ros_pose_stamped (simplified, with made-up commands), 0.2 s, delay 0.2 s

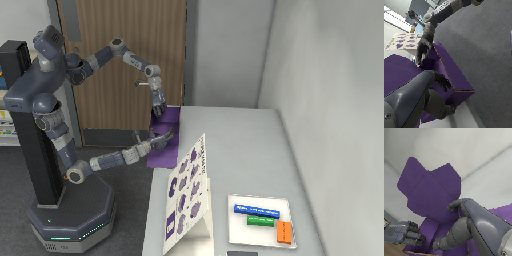R 584 -99 884, 7 99 -14, 99 -6 9, 86, tips 21 -3 125, 24 97 126, 9 98 125, -9 40 65, -21 39 58. L 565 105 852, 30 9 -95, -2 100 9, 36, tips 14 -22 124, 23 -74 125, 6 -72 125, -10 -41 60, -21 -40 55. Base. Camera 711 -1566 2001, 2 80 -60, 100 1 4
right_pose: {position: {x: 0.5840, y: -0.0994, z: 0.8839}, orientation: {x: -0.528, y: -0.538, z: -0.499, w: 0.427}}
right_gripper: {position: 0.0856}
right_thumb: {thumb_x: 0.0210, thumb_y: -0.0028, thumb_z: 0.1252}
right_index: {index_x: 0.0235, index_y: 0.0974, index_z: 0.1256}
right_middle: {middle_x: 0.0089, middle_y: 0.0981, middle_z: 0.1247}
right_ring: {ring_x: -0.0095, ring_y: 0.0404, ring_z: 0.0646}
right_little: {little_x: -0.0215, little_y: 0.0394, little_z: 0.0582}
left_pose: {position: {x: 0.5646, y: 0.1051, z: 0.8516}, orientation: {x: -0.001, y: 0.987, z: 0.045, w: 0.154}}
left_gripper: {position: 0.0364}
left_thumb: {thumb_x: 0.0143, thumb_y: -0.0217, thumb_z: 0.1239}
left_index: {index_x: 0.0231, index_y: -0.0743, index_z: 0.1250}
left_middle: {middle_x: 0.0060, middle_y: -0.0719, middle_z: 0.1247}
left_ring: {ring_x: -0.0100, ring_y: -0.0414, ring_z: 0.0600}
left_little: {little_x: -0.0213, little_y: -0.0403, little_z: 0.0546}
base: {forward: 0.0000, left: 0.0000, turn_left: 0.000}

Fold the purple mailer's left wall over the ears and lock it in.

right_pose: {position: {x: 0.5849, y: -0.0990, z: 0.8782}, orientation: {x: -0.530, y: -0.537, z: -0.496, w: 0.430}}
right_gripper: {position: 0.0853}
right_thumb: {thumb_x: 0.0150, thumb_y: -0.0025, thumb_z: 0.1243}
right_index: {index_x: 0.0235, index_y: 0.0965, index_z: 0.1256}
right_middle: {middle_x: 0.0058, middle_y: 0.0974, middle_z: 0.1248}
right_ring: {ring_x: -0.0095, ring_y: 0.0405, ring_z: 0.0649}
right_little: {little_x: -0.0215, little_y: 0.0394, little_z: 0.0590}
left_pose: {position: {x: 0.5641, y: 0.1087, z: 0.8431}, orientation: {x: 0.008, y: 0.985, z: 0.105, w: 0.140}}
left_gripper: {position: 0.0116}
left_thumb: {thumb_x: 0.0162, thumb_y: -0.0394, thumb_z: 0.1206}
left_index: {index_x: 0.0230, index_y: -0.0658, index_z: 0.1241}
left_middle: {middle_x: 0.0060, middle_y: -0.0633, middle_z: 0.1232}
left_ring: {ring_x: -0.0104, ring_y: -0.0412, ring_z: 0.0596}
left_little: {little_x: -0.0203, little_y: -0.0402, little_z: 0.0553}
base: {forward: 0.0000, left: 0.0001, turn_left: 0.000}
